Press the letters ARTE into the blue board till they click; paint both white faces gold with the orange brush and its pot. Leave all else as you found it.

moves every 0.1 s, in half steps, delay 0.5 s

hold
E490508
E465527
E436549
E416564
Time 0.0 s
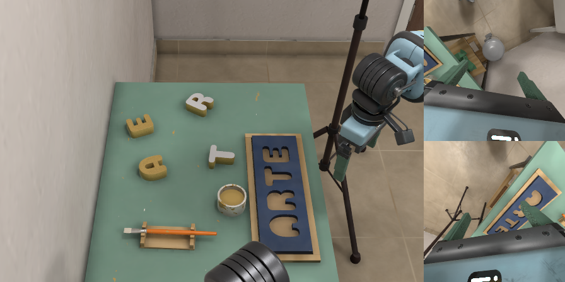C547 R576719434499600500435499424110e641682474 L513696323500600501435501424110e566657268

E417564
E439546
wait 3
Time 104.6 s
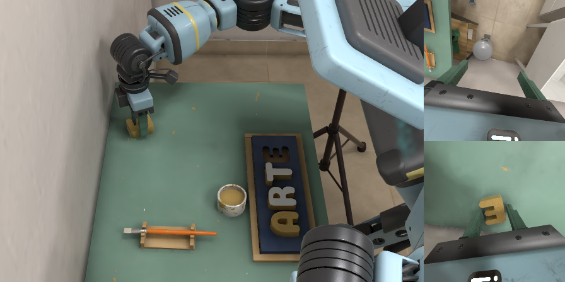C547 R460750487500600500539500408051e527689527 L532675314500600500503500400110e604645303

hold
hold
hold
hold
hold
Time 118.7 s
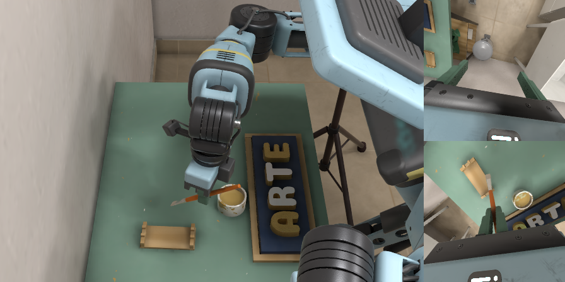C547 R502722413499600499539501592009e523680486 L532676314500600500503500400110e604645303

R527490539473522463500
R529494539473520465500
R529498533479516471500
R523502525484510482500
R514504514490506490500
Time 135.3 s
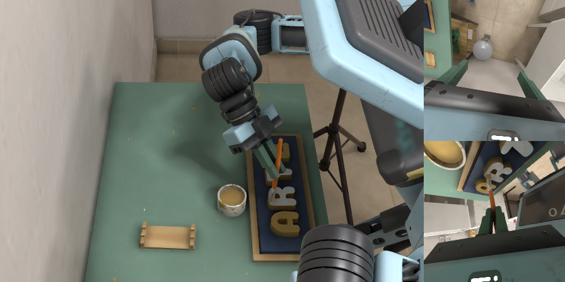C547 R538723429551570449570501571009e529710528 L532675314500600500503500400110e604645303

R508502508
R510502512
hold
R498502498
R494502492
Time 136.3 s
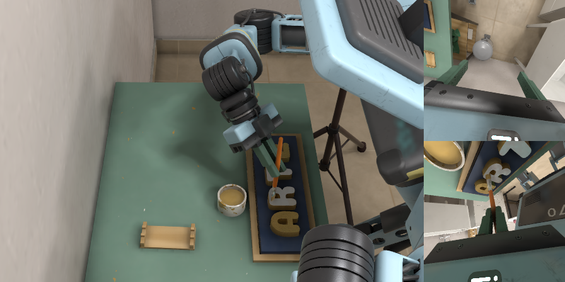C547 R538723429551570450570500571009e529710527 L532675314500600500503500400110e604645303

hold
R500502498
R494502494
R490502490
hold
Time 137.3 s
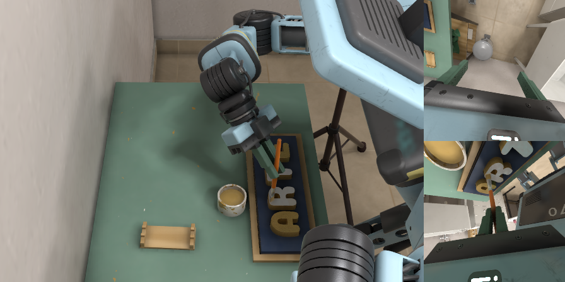C547 R537723428551570450570500572009e528710526 L532675314500600500503500400110e604645303

R494502492
R492502490
R494502494
R500502502
R504502506
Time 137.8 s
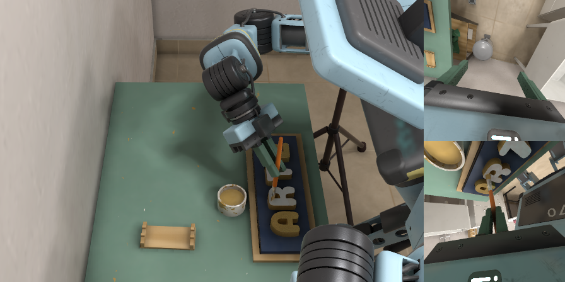C547 R538723429551570449570501571009e529710528 L532675314500600500503500400110e604645303

R508502508
hold
R498502500
R494502494
R492502492
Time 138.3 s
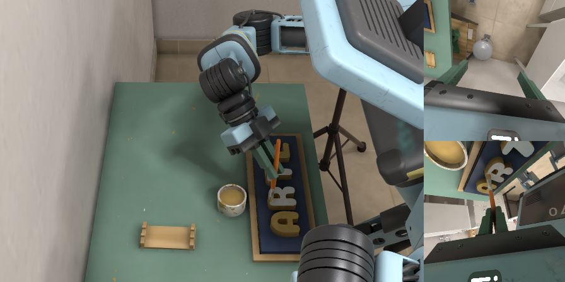C547 R537723428551570449570501572009e529710527 L532676314500600500503500400110e604645303

hold
R500502500
R504502504
R506502508
hold
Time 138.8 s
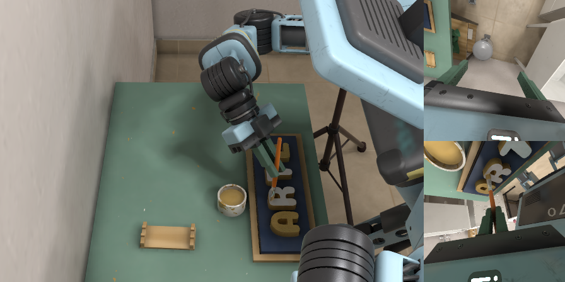C547 R538723429551569450570500572009e529710527 L532675314500600500503500400110e604645303

R500502500
R496502494
R492502492
R492502496
R496502508
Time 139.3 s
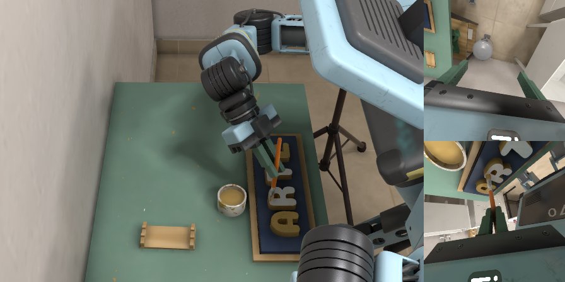C547 R538723429551570449570501571009e529710528 L532675314500600500503500400110e604645303

R502502518
R507502522
R508502514
R502502502
R496502494
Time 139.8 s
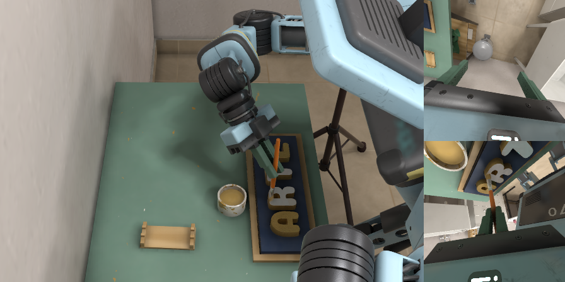C547 R537723428552569450570500572009e529710526 L532675314500600500503500400110e604645303

R492502492
hold
R500502502
R506502508
R508502510
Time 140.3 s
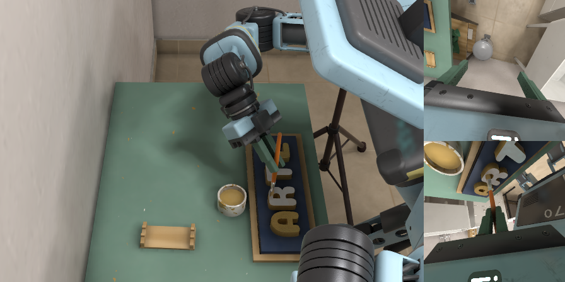C547 R538723432551570450570501572009e530710530 L532675314500600500503500400110e604645303

R506502508
hold
hold
hold
R502498500
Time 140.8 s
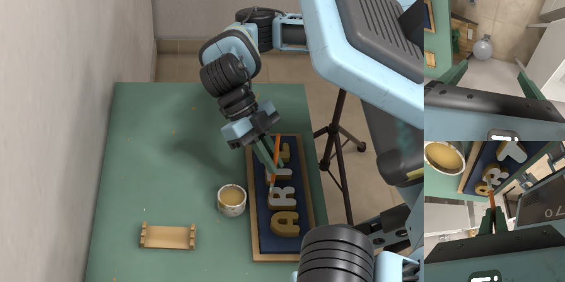C547 R538723432551570449570501572009e530710531 L532675314500600500503500400110e604645303

R504496502
R514494502
R524494503
R532496505
R538498507
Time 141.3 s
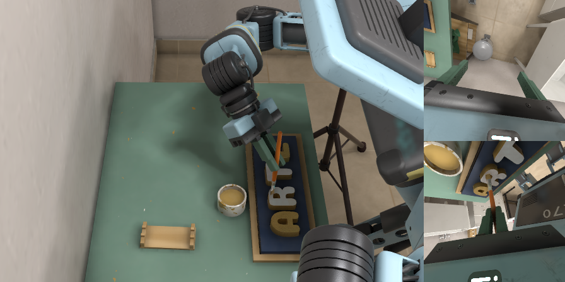C547 R538723433551570449570501572009e530710531 L532675314500600500503500400110e604645303

R534500505
R524502503
R514504502
R504504502
hold
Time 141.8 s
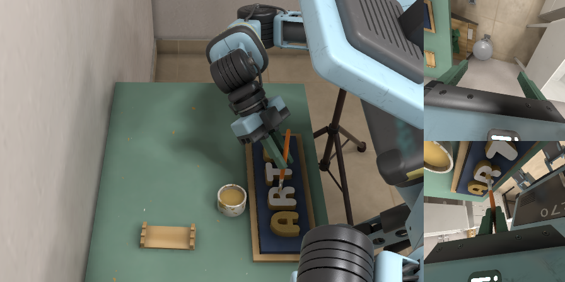C547 R543722434551570450570500571009e531710533 L532675314500600500503500400110e604645303

hold
hold
R500500498
R500502498
R498502498
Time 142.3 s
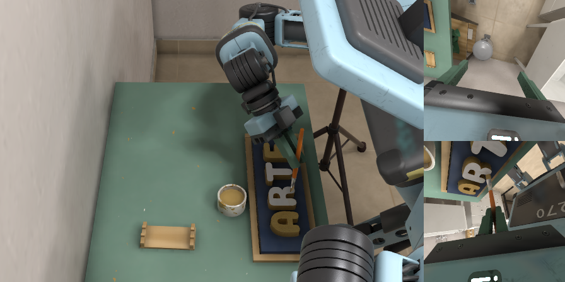C547 R549722435551570450570500572009e532710535 L532675314500600500503500400110e604645303

R496502496
hold
R502500506
R508500514
R510502518
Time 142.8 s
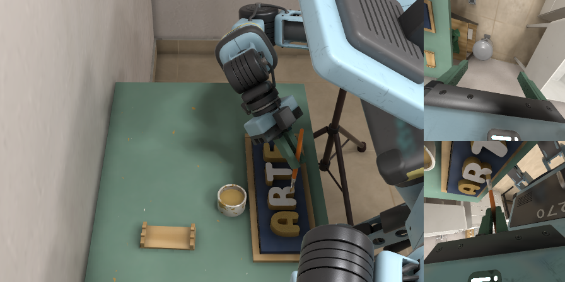C547 R549723434551570450570500572009e532710534 L532675314500600500503500400110e604645303

R504502508
R492502494502500498500
R482502484
R478502479
R488502490
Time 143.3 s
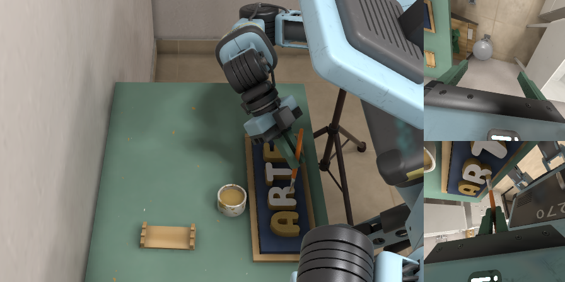C547 R549723435551570450570500572009e533711535 L532676314500600500503500400110e604645303

R504502506
R514502516
R518502520
R512502512
R498502498
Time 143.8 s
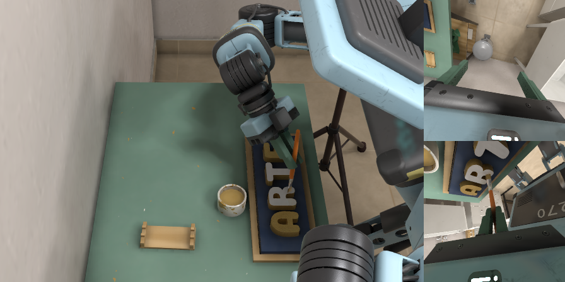C547 R547723434552569450570499572009e532710533 L532675314500600500503500400110e604645303

R488502488
R482502482
R482502482
R482502482
R482502482
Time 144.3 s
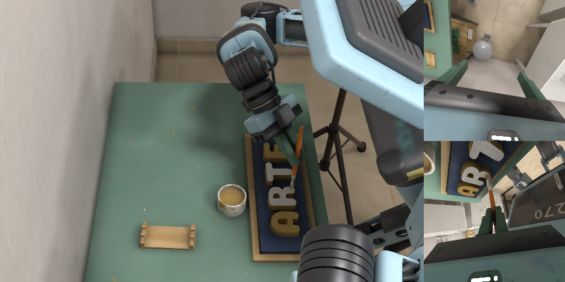C547 R549723437551570450570500571009e533711537 L532675314500600500503500400110e604645303

R482502482
R490502492
R508502508
R518502518
R521502523
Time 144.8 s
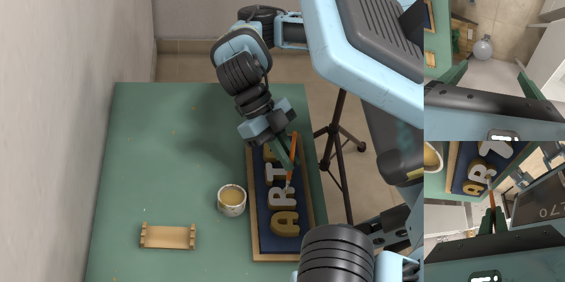C547 R545723433552569450570499572009e531710532 L532675314500600500503500400110e604645303

R521502525
R521502525
hold
R496502494
R484502482
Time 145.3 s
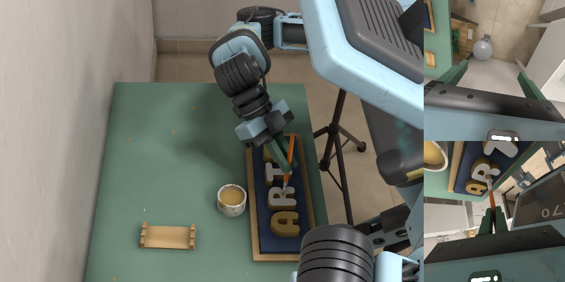C547 R545723433551570450570500571009e531710532 L532675314500600500503500400110e604645303

R479502477
R477502477
R477502477
hold
R504502502
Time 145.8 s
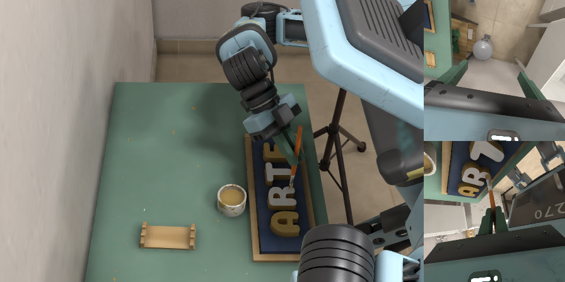C547 R547723436552569450570499572009e532711534 L532675315500600500503500400110e604645303

R516502516
R521502523
R523502523
R521502523
hold
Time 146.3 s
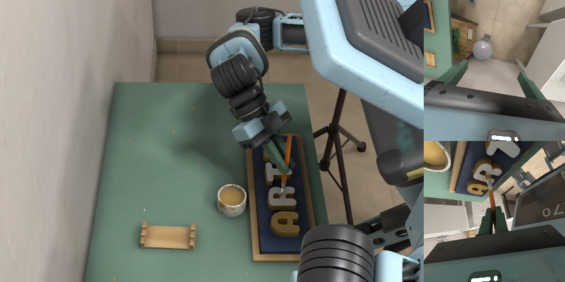C547 R543723431552570450570499572009e530710530 L532675314500600500503500400110e604645303

R496500496
R484502484
R480502480
R478502479
R479502477
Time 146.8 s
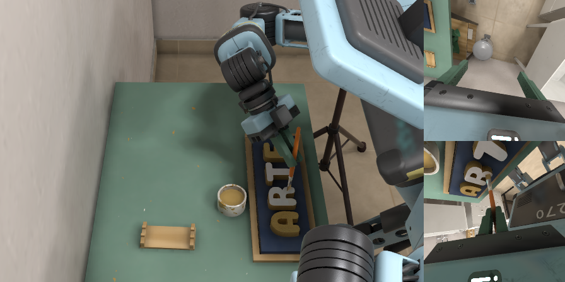C547 R548723437551570450570500571009e533711537 L532675314500600500503500400110e604645303

hold
R504502504
R516500516
R519502522
R520502520
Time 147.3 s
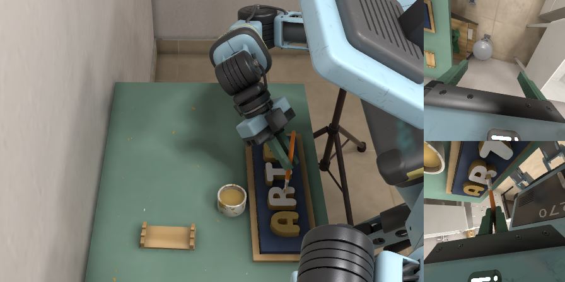C547 R544723433552569450570499572009e530710531 L532675314500600500503500400110e604645303

R520502520
hold
R496502496
R484502486
R480502480
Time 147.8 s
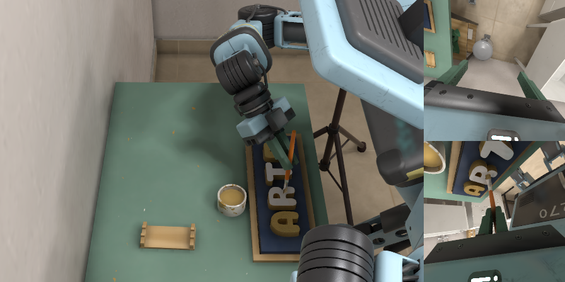C547 R546723435551570450570500571009e532711535 L532675314500600500503500400110e604645303

R480502480
R478502479
hold
R504502502
R514502514
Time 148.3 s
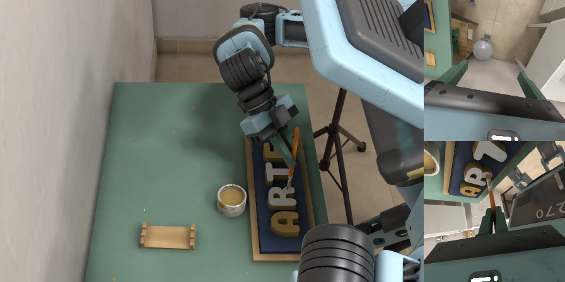C547 R546723436552569450570499572009e532711535 L532675314500600500503500400110e604645303

R518500520
R518500520
R518500518
hold
R496502496
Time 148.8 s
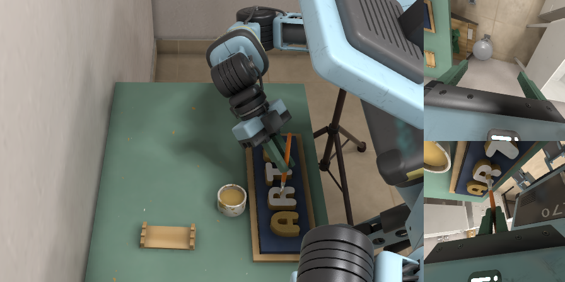C547 R543723432552570450570500572009e531710532 L532676314500600500503500400110e604645303

R484502486
R480502480
R484502484
hold
hold
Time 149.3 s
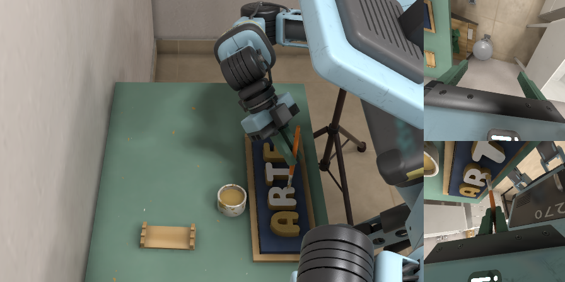C547 R547723437551570450570500571009e533711536 L532675314500600500503500400110e604645303

hold
R494502494
R488502486
R490502490498500502500
R502502504
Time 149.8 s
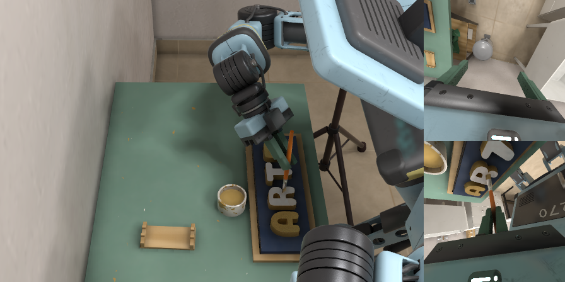C547 R544723434552569450570499572009e531711533 L532675314500600500503500400110e604645303

R512502514
R518502518
R520502518
R518502518
hold
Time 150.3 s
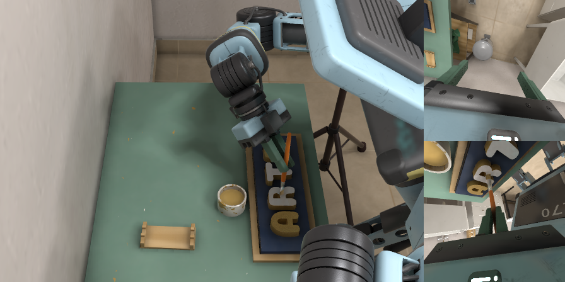C547 R543723432552569450570500572009e531711532 L532676314500600500503500400110e604645303

R496502496
R488502488
R484502484
R482502482
R482502482
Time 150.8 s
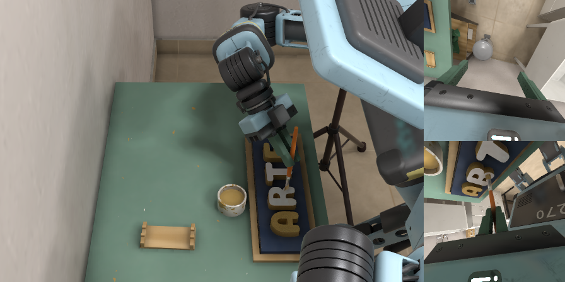C547 R546723437551569449570501571009e533711536 L532675314500600500503500400110e604645303

R486502488
R496502500
R504502510
R506502514
R502502508
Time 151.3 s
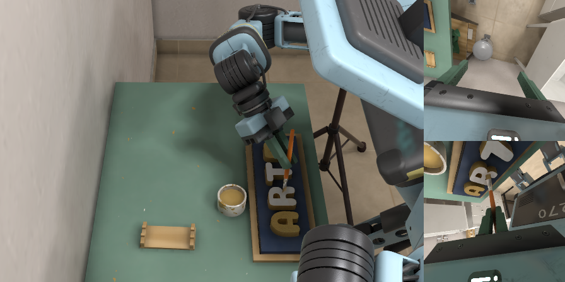C547 R544723434552569450570500572009e531711533 L532675314500600500503500400110e604645303

R494502500
R488502496
R484502494
hold
R500502504
